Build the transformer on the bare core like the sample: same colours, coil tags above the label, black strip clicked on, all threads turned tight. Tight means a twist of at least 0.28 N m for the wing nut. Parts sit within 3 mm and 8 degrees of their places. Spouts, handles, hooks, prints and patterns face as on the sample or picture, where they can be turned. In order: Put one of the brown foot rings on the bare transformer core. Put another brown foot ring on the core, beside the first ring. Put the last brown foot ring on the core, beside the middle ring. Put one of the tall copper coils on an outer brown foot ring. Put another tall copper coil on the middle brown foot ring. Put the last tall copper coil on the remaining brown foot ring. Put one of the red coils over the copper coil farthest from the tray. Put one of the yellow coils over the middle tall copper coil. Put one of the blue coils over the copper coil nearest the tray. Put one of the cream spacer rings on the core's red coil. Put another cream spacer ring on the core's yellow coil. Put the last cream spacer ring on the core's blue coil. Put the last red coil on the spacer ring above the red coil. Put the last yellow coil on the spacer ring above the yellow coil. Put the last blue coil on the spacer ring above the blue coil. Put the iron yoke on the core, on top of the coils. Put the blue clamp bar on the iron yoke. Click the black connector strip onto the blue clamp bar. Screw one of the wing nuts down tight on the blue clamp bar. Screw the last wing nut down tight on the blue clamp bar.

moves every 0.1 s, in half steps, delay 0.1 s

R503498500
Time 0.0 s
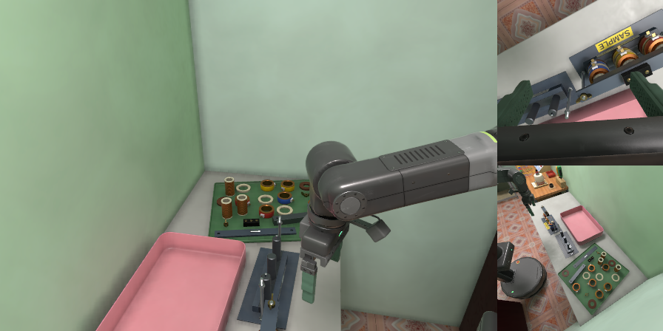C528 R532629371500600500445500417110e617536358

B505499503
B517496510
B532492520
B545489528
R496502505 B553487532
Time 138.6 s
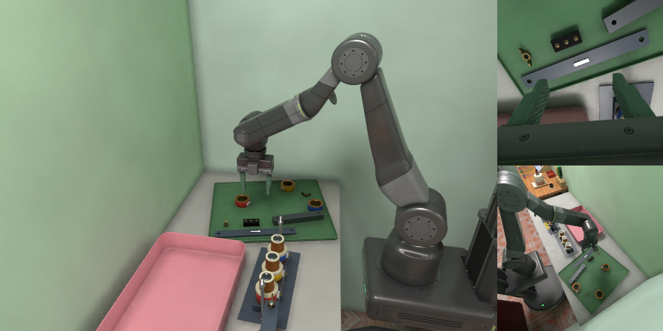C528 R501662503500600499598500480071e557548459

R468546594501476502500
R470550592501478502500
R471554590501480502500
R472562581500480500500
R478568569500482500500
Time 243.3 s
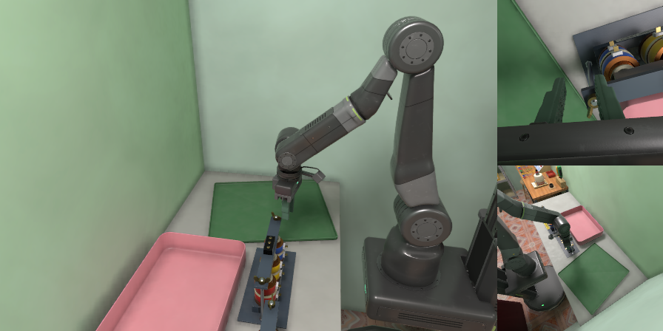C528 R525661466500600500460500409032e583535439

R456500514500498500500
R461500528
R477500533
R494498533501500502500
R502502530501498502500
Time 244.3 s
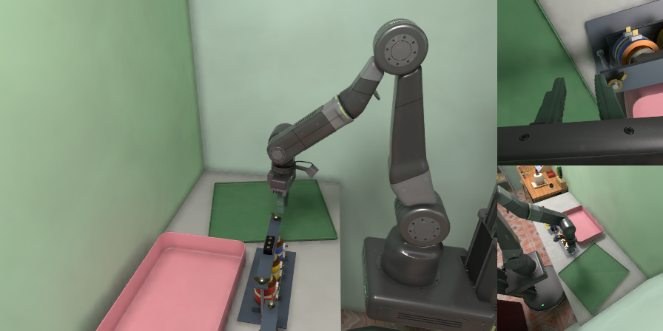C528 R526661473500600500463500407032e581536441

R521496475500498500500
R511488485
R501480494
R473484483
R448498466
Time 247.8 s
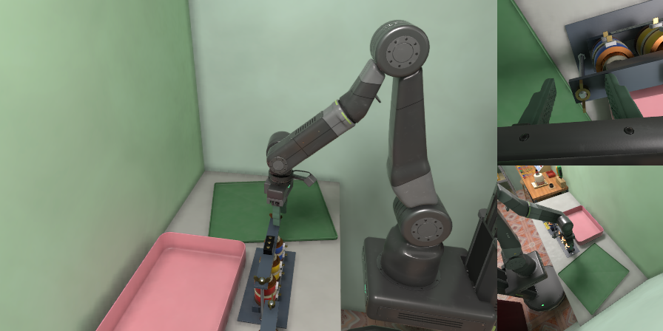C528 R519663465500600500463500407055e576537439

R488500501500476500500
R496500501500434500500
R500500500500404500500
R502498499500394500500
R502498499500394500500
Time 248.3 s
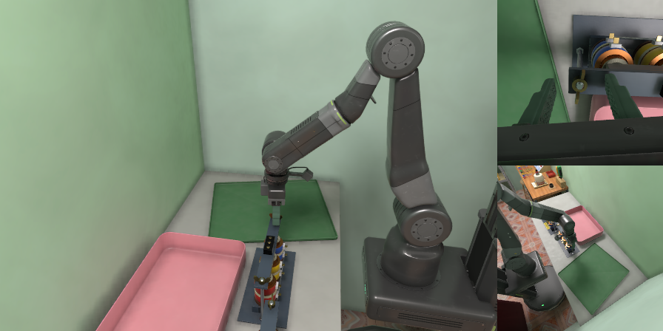C528 R517663466500600500513500401055e575537440

R502498499500394500500
R501500502500394500500
R500500500500394500500
R502500499500394500500
R502500499501392502500
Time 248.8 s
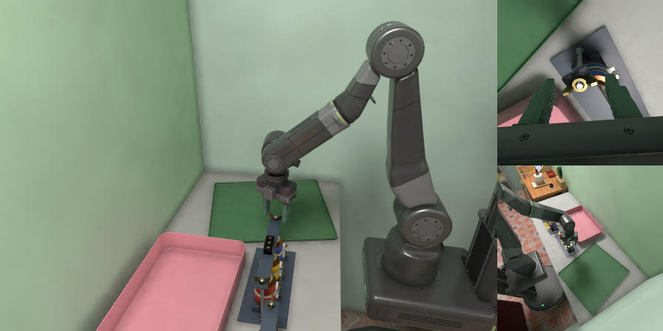C528 R517663466500600500590500455055e575537440

R503498500501392502500
R502498499500394500500
R502500499500394500500
R500500500500394500500
R501498502500394500500
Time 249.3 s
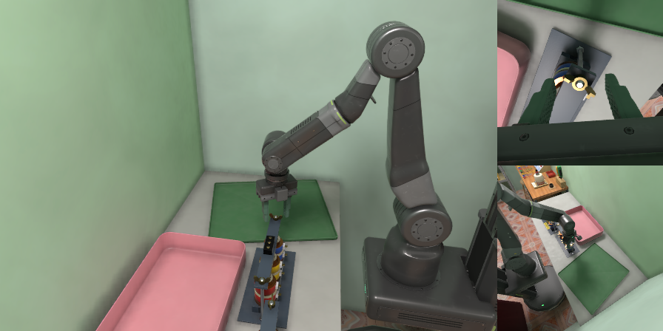C528 R517663466500600500591500541055e575537440

R502498499500394500500
R502500499500416500500
R502500499500458500500
hold
hold
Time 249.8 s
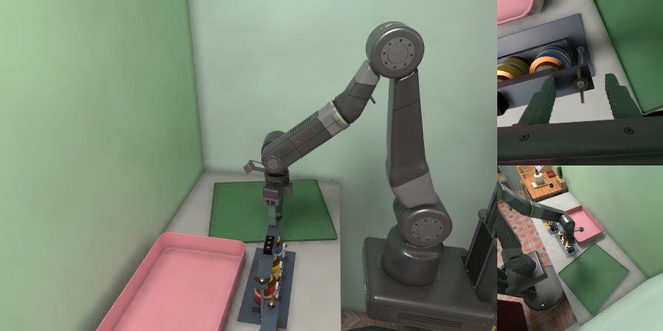C528 R517663466500600500536500593055e575537440

hold
hold
R501500502
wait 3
R502500499500500500460
R502502499500500500460
R502502499500500500460
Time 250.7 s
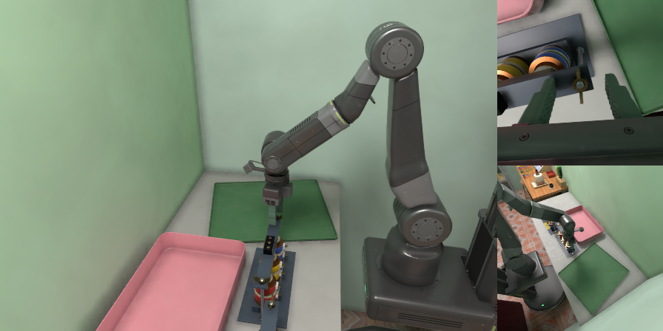C528 R517664466500600500537500593055e575537440

hold
hold
R503498500501500502466
hold
hold
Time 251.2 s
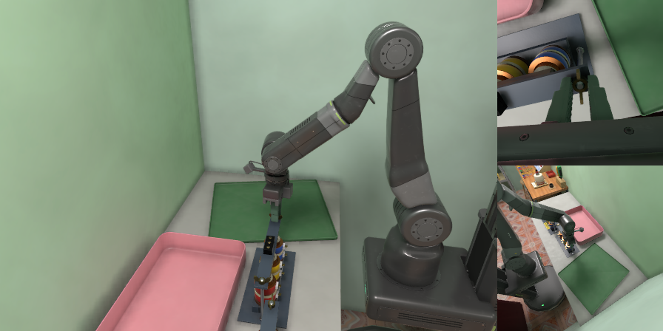C528 R517664466500600500537500593017e575537440

R502498499500546500500
R502498499500592500500
R500498500500612500500
R501498502500614500500
R501498502500614500500
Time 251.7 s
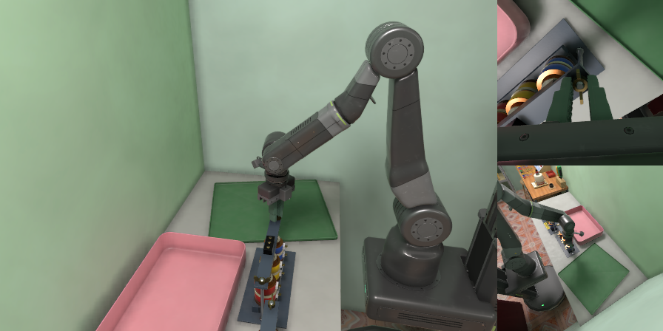C528 R517664466500600500579500561016e575537440

R503498500500614500500
R503498500500614500500
R503498500500614500500
R503498500500614500500
R503498500500614500500
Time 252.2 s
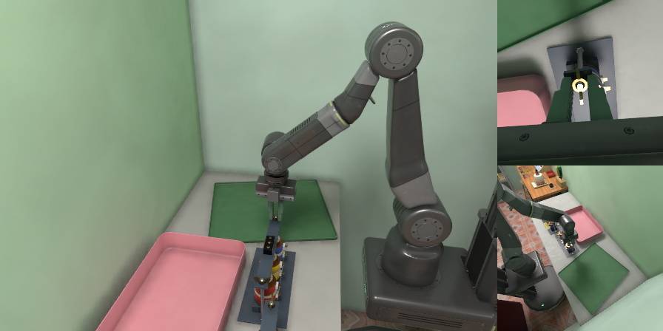C528 R517664466500600500588500453016e575537440

R504498502500614500500
R506498501500614500500
R506498501500614500500
R504498499500614500500
R504498499500614500500
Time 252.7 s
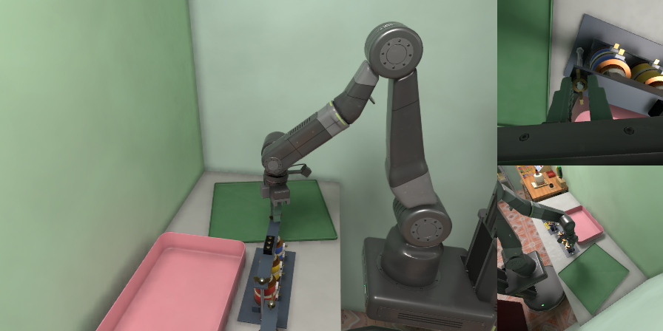C528 R517664466500600500503500400016e575537440

R504498499500614500500
R504498499500614500500
R504496499499614498500
R504496499499614498500
R504496499500614500500
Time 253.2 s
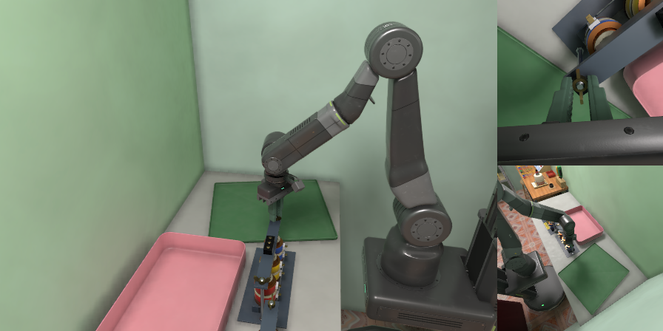C528 R517664466500600500415500447016e574537440

R503496498500614500500
R503496498500614500500
R503496498500614500500
R503496498500614500500
R503496498500614500500
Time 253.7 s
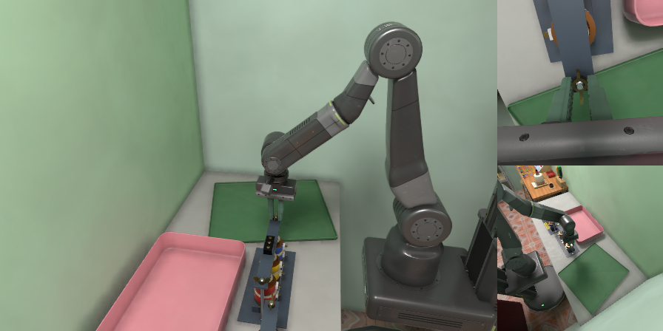C528 R517664466500600500412500547016e574537440

R503496498500606500500
R502496499500568500500
R502496499500526500500
hold
hold
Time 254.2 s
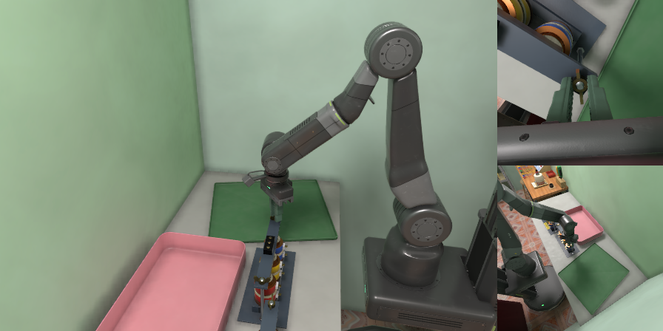C528 R517664466501600500455500589016e574537440

hold
hold
R502496499500500500538
hold
hold
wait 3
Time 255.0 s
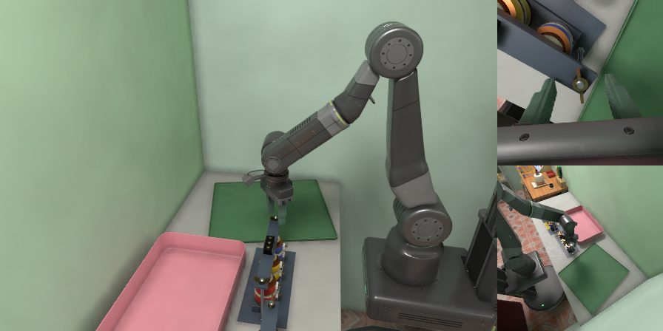C528 R517664466501600500455500589054e575537440

R502500499500476500500
R502500499500434500500
R502500499500406500500
R502498499500396500500
R500498500500394500500
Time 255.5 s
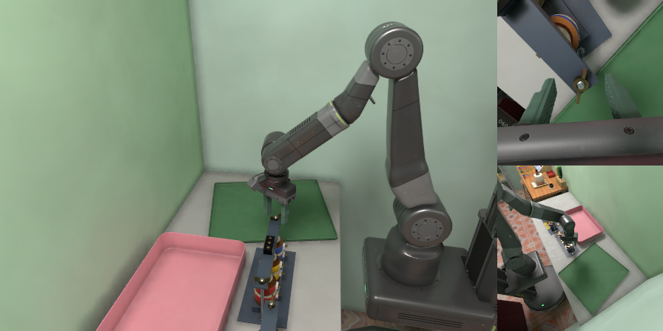C528 R517664466501600500418500557054e575537440

R501498502498392501500
R501500502500392500500
R502500499500394500500
R502500499500394500500
R502498499500394500500
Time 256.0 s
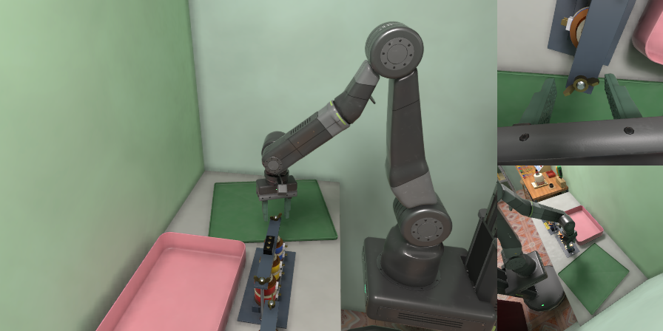C528 R517664466500600500407500463054e575537440

R502498499500394500500
R500500500500394500500
R501500502500394500500
R501500502500392500500
R502498499500392500500
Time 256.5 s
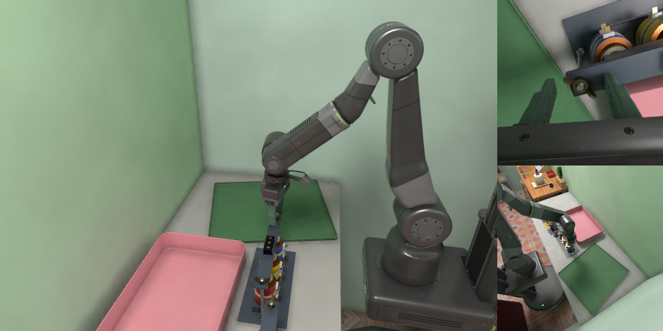C528 R517664466500600500479500402054e575537440

R502498499500394500500
R502498499500418500460
R500500500500458500460
R500500500500488500460
hold
